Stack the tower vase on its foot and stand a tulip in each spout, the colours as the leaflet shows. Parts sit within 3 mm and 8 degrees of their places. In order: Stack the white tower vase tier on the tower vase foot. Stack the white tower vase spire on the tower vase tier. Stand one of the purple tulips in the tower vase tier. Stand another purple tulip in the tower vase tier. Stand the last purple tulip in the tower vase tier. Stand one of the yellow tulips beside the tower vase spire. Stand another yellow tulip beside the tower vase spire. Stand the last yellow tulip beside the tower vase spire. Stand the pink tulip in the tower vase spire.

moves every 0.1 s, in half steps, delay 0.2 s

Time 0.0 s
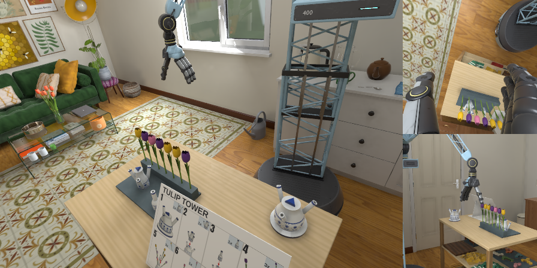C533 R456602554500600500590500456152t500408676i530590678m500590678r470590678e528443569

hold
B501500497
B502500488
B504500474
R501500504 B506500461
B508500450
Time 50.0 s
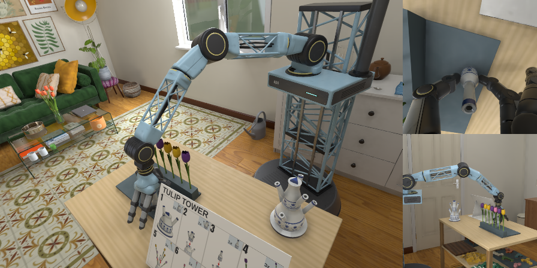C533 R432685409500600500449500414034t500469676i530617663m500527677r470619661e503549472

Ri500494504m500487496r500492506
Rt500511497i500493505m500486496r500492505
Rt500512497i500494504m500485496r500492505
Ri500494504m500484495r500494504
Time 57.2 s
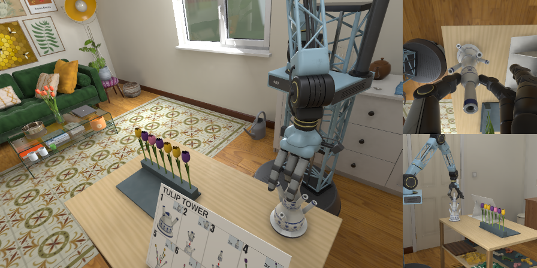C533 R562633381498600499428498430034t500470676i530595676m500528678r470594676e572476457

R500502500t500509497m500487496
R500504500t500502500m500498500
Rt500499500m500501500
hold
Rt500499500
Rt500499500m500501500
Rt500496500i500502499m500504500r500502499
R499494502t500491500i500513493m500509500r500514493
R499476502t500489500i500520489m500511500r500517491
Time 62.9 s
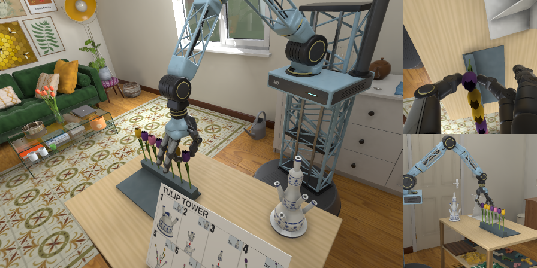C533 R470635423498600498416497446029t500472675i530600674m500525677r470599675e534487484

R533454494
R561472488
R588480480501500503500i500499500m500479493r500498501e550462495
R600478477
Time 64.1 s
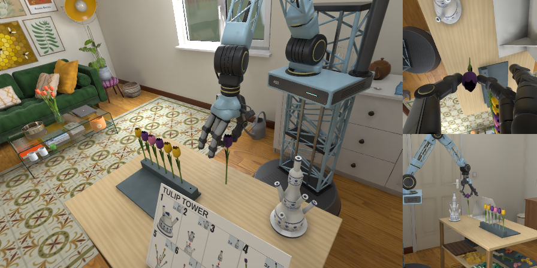C533 R517616413490600499416491446029t500473675i530594676m500525677r470594677e570464482

R607474480502500507500
R609472480502500507500
R607470480504500508500
R609470482504500508500
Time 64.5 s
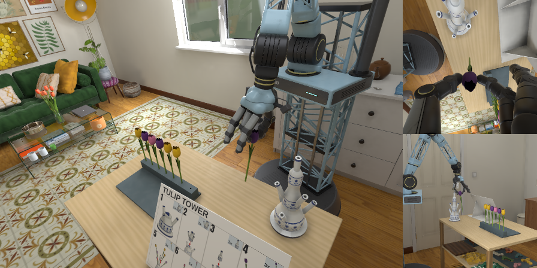C533 R540610408485599500417488446029t500473675i530594676m500525677r470594677e585459482

R607468480503500509500
R607470480503500509500
R608470478503500509500
R608472478503500509500
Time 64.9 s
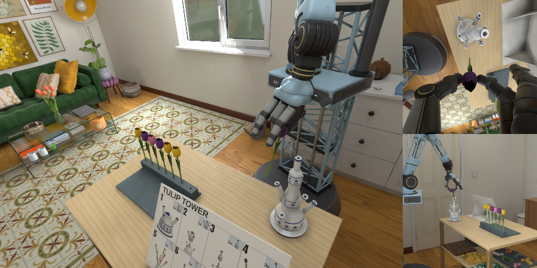C533 R562604404478598502418483446029t500473675i530594676m500525677r470594677e597456484

R607474473505500512500
R607480469505500512500
R604488458505500512500
R598498449504500514500
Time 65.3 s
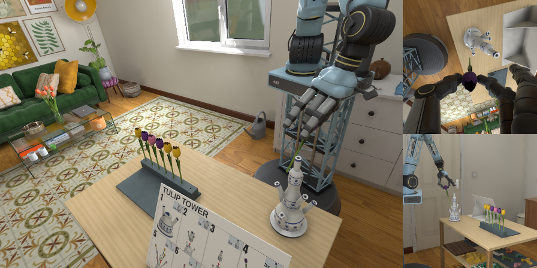C533 R584598399470595504419477445029t500473675i530594676m500525677r470594677e605455482

R589514438504500514500e517534415
R576532426504500514500
R555548419504500514500
R540556420504500514500
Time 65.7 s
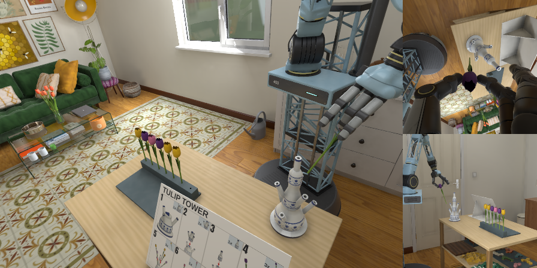C533 R603599388461592507422471445029t500473675i530594676m500525677r470594677e609462465

R521554435502500513500
R506546454501500511500
R494534479
R491522495
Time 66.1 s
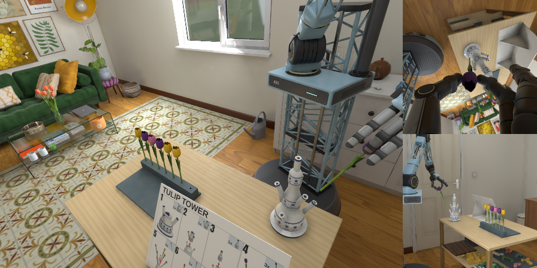C533 R610610373452587511424465445029t500473675i530594676m500525677r470594677e614474446

R491512501
R495504503
hold
hold
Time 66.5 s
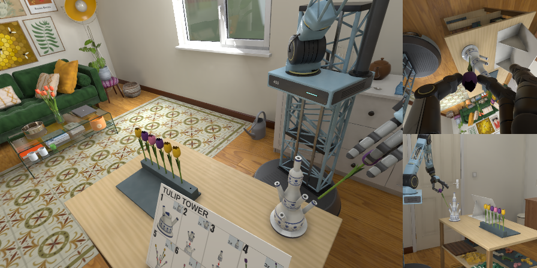C533 R609614371451586510425464445029t500473675i530594676m500525677r470594677e614475444

hold
hold
R498502499
R496504501
R493508502
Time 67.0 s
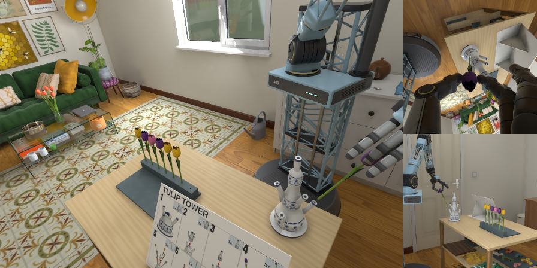C533 R609614371451587510425464445029t500473675i530594676m500525677r470594677e614475444

R493510502
R493510502
R496508501
R495508503
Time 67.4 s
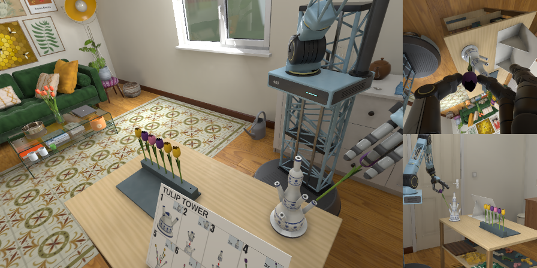C533 R608616371451586510425464445029t500473675i530594676m500525677r470594677e614476443

R495508503
R493510502
R494510500
R496510501
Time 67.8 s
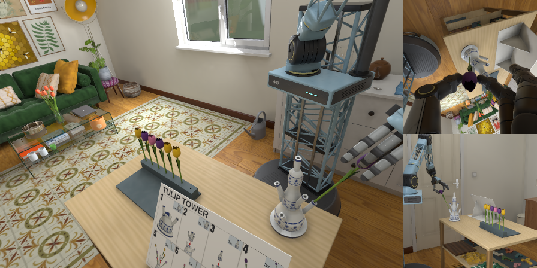C533 R607617372451587510425464445029t500473675i530594676m500525677r470594677e613476442

R495508503
R495508503
R493510502
R495510503
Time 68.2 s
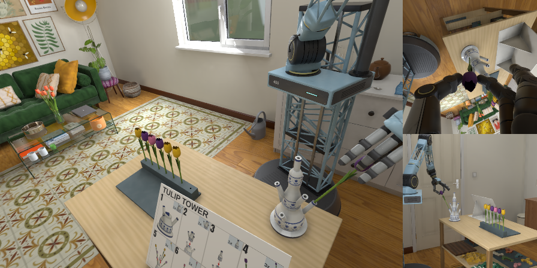C533 R605620372451587510425464445029t500473675i530594676m500525677r470594677e613477442

R495510503
R495510503
R493510502
R493510502
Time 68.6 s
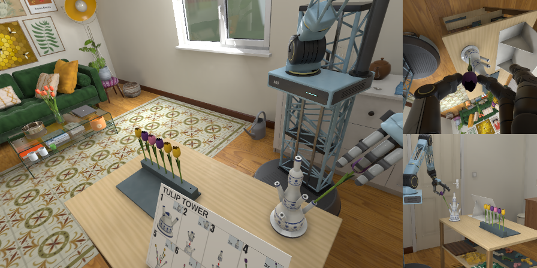C533 R604622372451587510425464445029t500473675i530594676m500525677r470594677e613478441

R493508502
R495508503
R496508501
R496510501
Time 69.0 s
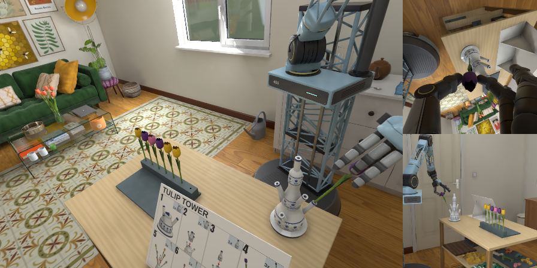C533 R603624372451587510425464444029t500473675i530594676m500525677r470594677e612479440

R494510500
R493510502
R493508502
R495508503
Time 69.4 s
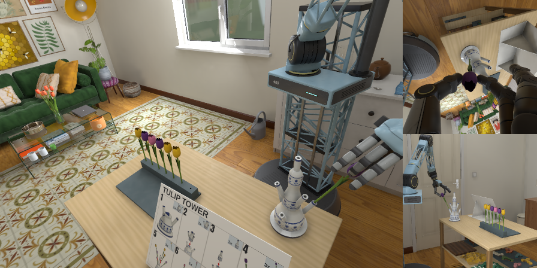C533 R602626372451587510425464445029t500473675i530594676m500525677r470594677e612480439

R496508501
R497506501
R497506501
R495506503
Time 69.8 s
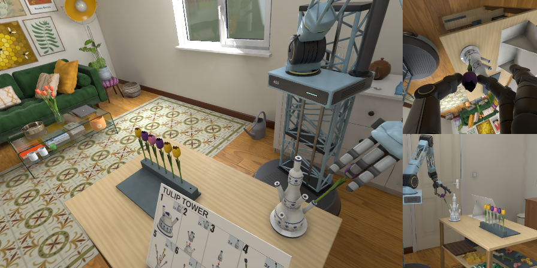C533 R601628373451587510425464445029t500473675i530594676m500525677r470594677e612480438

R500500500
hold
R500500500
hold
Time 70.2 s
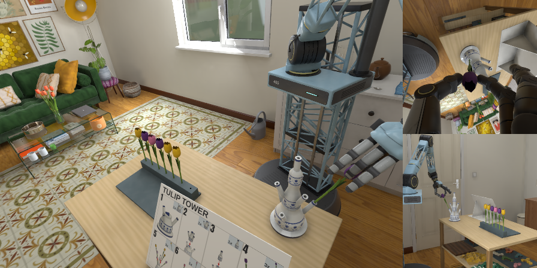C533 R601628373451587510425464445029t500473675i530594676m500525677r470594677e612480438

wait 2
R497502501t500513496m500480493
R497504501t500506499m500491498
Rt500499500m500500501
Rm500501500
Rt500499500
Rt500499500m500500499
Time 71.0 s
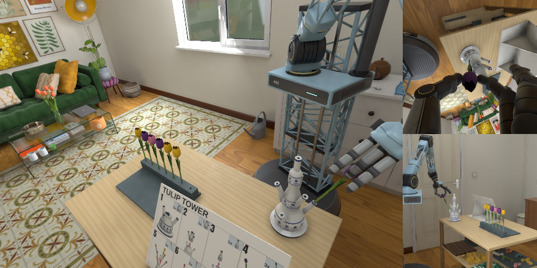C533 R601628373451587510425464445031t500472675i530594676m500526678r470594677e612480438

R500498500t500498500i500502499m500502500r500502499
R503492499t500494500i500507497m500506500r500507497
R511478497t500490500i500518490m500510500r500517491
R519462500t500488500i500520488m500511500r500518489
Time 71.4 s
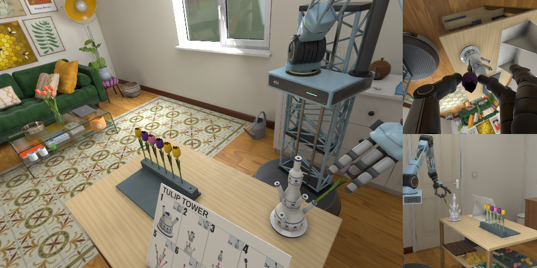C533 R601628373451587510425464445035t500470675i530595675m500528678r470595676e612480438

R513444506499500497500i500519488m500509500r500515490
R495434515498500493500t500494500i500513491r500513490
R461428530499500491500i500508494r500510492
R436430543499500491500r500507494
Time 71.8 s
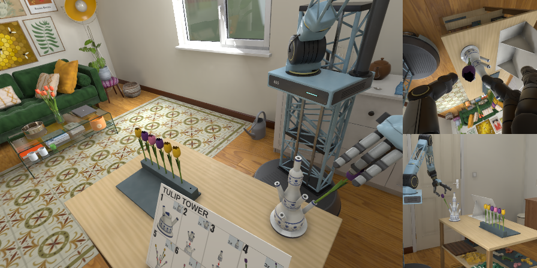C533 R603619373452587509425464445058t500459675i530619662m500540678r470615665e612474445

R416440551499500491500i500502498
R409452555499500491500r500502498
R403464553499500491500
R399474552499500491500
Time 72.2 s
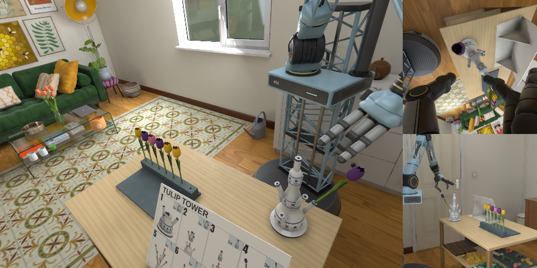C533 R590606382457590507423468445061t500457675i530624658m500541678r470624658e605464462

R398484551500500494500
R396494551500502494500
R394504550499502491500
R392510547497500491500
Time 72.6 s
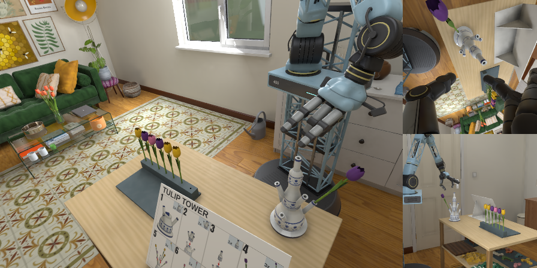C533 R569602393463593506422472445061t500457675i530624657m500541678r470624657e599459474

R392516547498500493500
R395518546498500493500
R396522542498500493500
R394522544496500492500
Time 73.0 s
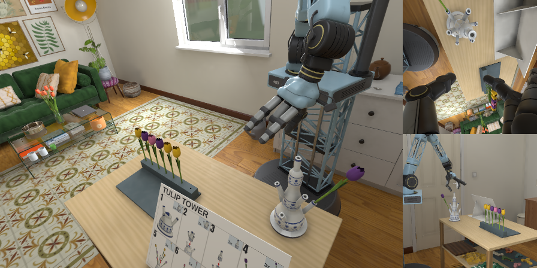C533 R548604403469595505420477445061t500457675i530625657m500541678r470624657e591458479

R395522546496500492500e443510515
R395520546498500493500
R395520546498500493500
R396520544498500493500
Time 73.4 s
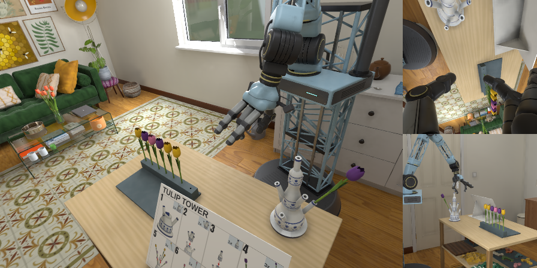C533 R526609412474597504419480445061t500457675i530625657m500541678r470624657e580460482

R395518546496500492500
R394516548496500492500
R394514548498500493500
R397514547498500493500
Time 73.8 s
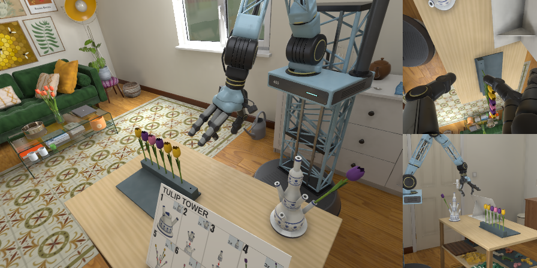C533 R504613421480598502418485445061t500457675i530625657m500541678r470624657e567464486

R394514548499500491500
R394512550498500493500
R394510548496500492500
R397510547496500492500
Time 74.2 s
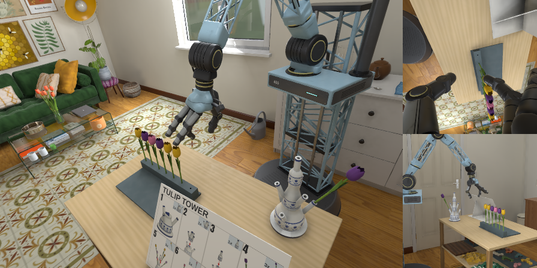C533 R483616431487599501417489445061t500457675i530625657m500541678r470624657e552470491

R394510548498500493500
R394512548498500493500e428546536
R397510547498500493500
R399510547498500493500
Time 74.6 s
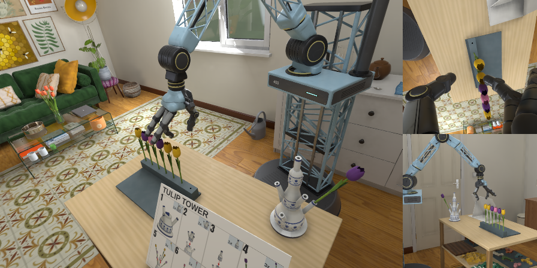C533 R461618441492600499416493445061t500457675i530625657m500541678r470624657e537479497

R416512538497500495500
R439516527
R468518515498500499500
R488520505
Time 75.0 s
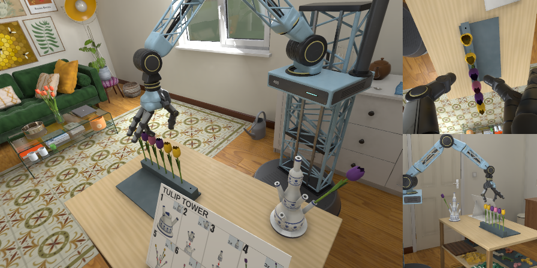C533 R442621450498600498416497446061t500457675i530625657m500541678r470624657e526488503

R498514499
hold
hold
hold
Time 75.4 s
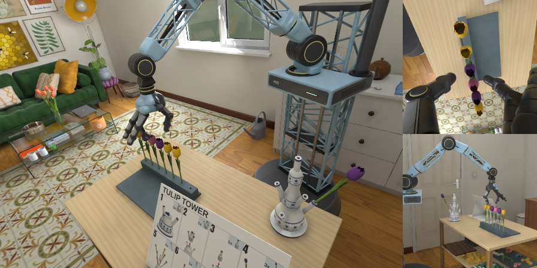C533 R439624451498600497416497445061t500457675i530625657m500541678r470624657e524491503

R500518500t500501500m500499500
R498536499t500505500m500495500
R499556497t500508500m500492500
R499560497t500511500m500490500
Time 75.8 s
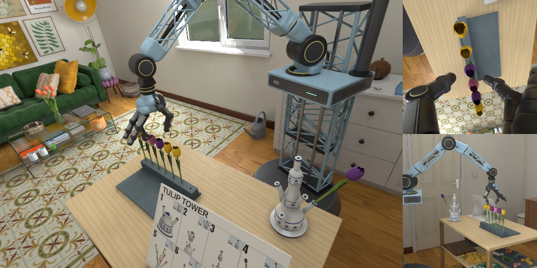C533 R440626451498600497416497445060t500457675i530625657m500541678r470624657e522492502

R501550498t500511500m500489500
R500532500t500511500m500489500
R500514500t500501500m500498500
Rt500505499i500496503m500491498r500497503
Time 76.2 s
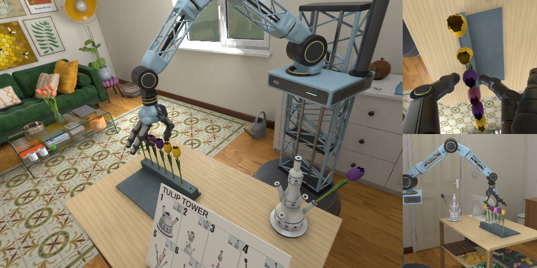C533 R439637451498600497416497445037t500468675i530625657m500529678r470624657e519497500

Rt500510497i500493506m500483494r500494505
Rt500514495i500492506m500478492r500492506
Ri500492506r500492506
Rt500515495i500492506m500478492r500492506
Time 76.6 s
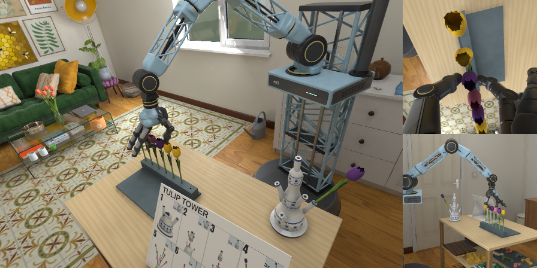C533 R439638451498600497416497445029t500472675i530620661m500525677r470620660e518497500

Rt500514496i500492505r500492505
Ri500492505r500492505
Ri500492505r500492505
Ri500492505r500492504
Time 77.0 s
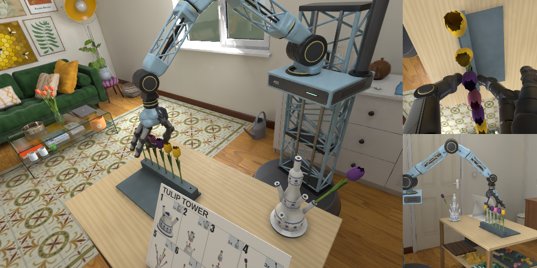C533 R439638451498600497416497445029t500473675i530609668m500525677r470610668e519497500

R500496500i500492505r500492504
R500478500i500492504r500493504
R502458501
R501440503500502500500r500496503
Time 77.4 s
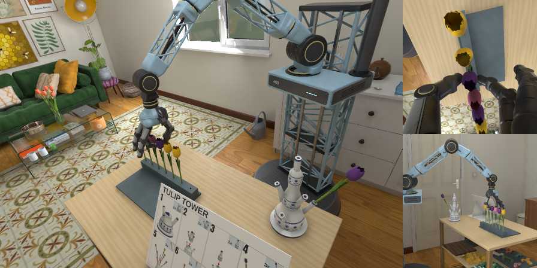C533 R439638451498600497416497445029t500473675i530600674m500525677r470600673e519497500

R498432499503504499500
R488426486503508497500
R479424466506512496500e504500480
R483430442509518492500
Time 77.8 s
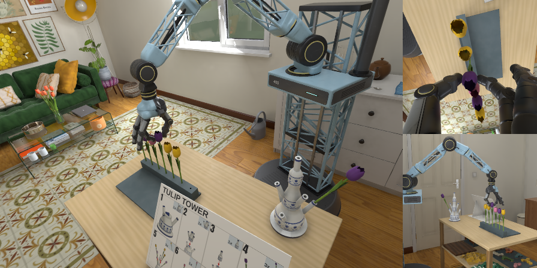C533 R439625451498600498415497447029t500473675i530596676m500525677r470596676e524491501

R496436421509520492500
R520450406509520492500
R539462403509520492500
R553478406511520493500
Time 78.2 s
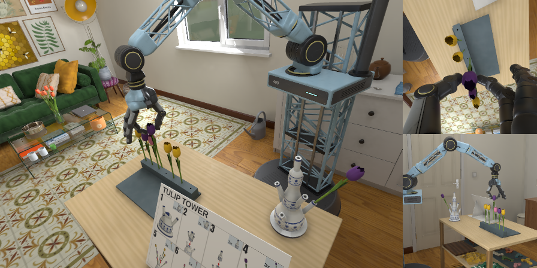C533 R437611438503600503409504458029t500473675i530596676m500525677r470596676e524494491

R561486408510520495500
R568492411510520495500
R570494413510522495500
R571498416510522495500
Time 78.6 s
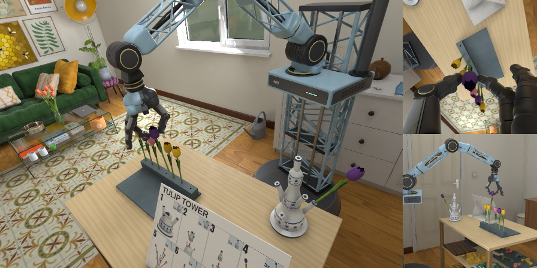C533 R448606419508599509404510473029t500473675i530596676m500525677r470596676e528495477

R575500417512520495500
R578500420512520495500
R578502420512520495500e520520445
R579504423512520495500
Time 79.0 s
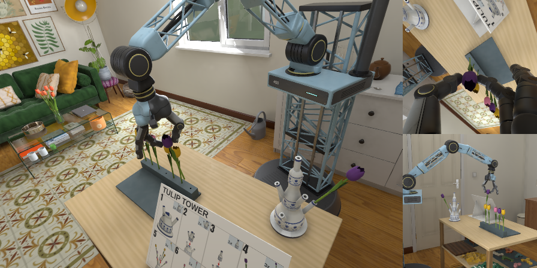C533 R463606401513598515402515489029t500473675i530596676m500525677r470596676e534498464

R579504423512520495500
R581506423512520495500
R583508424512520495500
R582506428514522496500
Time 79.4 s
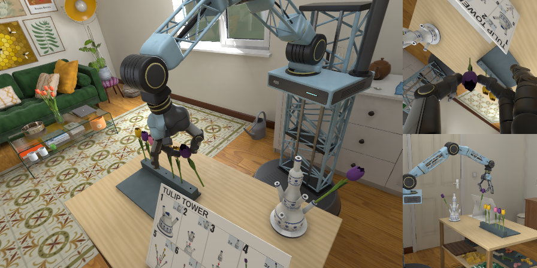C533 R480606385518596521402518505029t500473675i530596676m500525677r470596676e538503452

R584506428513522498500
R584508426513520498500
R584508428513520498500
R584508428516520497500
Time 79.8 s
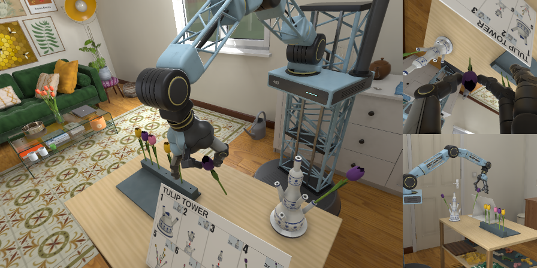C533 R497608370524593527404518522029t500473675i530596676m500525677r470596676e545510440

R583508430515520499500
R585510431515520499500
R581510436513518498500
R566514450511514497500
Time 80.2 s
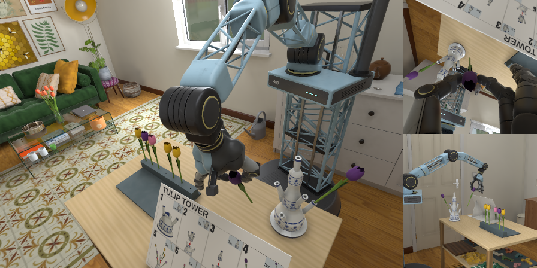C533 R514609355529590533409516538029t500473675i530596676m500525677r470596676e552520428

R548516467509510499500
R529518488504506499500
R516516501
R506512506
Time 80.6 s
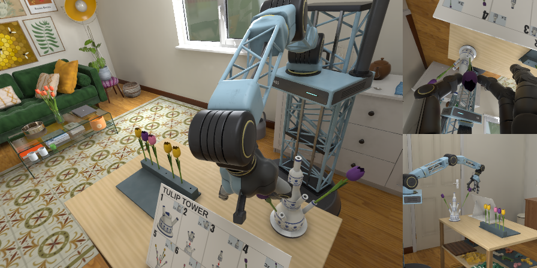C533 R527612345533587537413513547029t500473675i530596676m500525677r470596676e556528421

hold
hold
hold
R499500502
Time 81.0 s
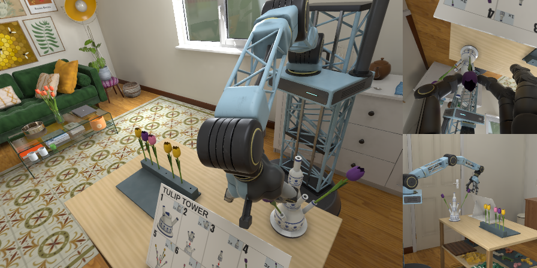C533 R528614346533587537413513548029t500473675i530596676m500525677r470596676e556527421

R501504503
R504508501
R506510502498502499500
R506510502
R503508505
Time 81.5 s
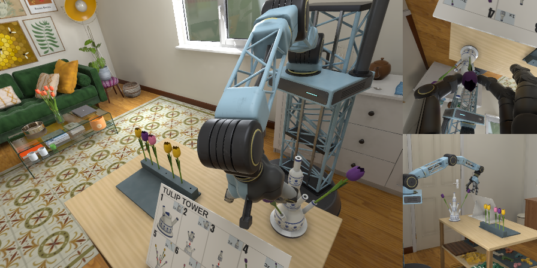C533 R529615346533587537413513548029t500473675i530596676m500525677r470596676e556526421

R503510505
R505510504
R504510506
R504508506
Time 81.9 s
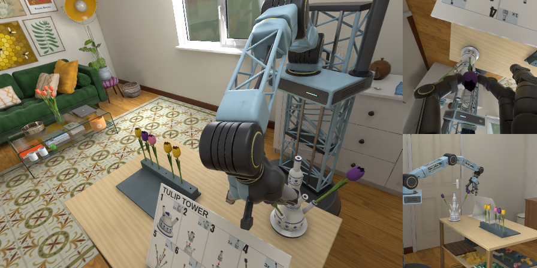C533 R530618347534587536414514548029t500473675i530596676m500525677r470596676e556525422

R503508505
R503510503
R504510506
R504510506e496496505
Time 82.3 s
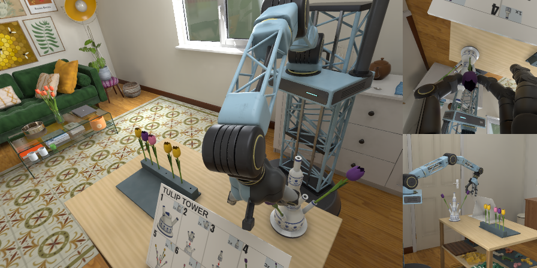C533 R531619348534587536414514548029t500473675i530596676m500525677r470596676e556525422

R504508506e494496504
R503510505e497498503
R503510505e499498502
R503510505
